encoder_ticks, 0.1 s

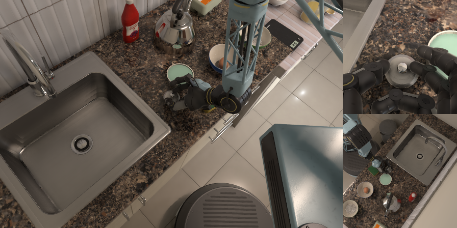R joints -36 70 0 129 162 65 -98, 475 397 941, 39 63 -68, 85 -53 0, 32, tips 0 -29 176, 30 36 178, 0 27 178, -30 -25 119. Torso joints 807. Camera -54 491 1786, 46 -9 -88, 1 -99 11
1644,2841,2054,3511,3893,2783,935,32,0,-29,176,30,36,178,0,27,178,-30,-25,119,807

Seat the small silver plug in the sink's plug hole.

1644,2841,2054,3511,3893,2783,935,27,0,-22,176,30,37,178,0,24,179,-30,-25,119,807
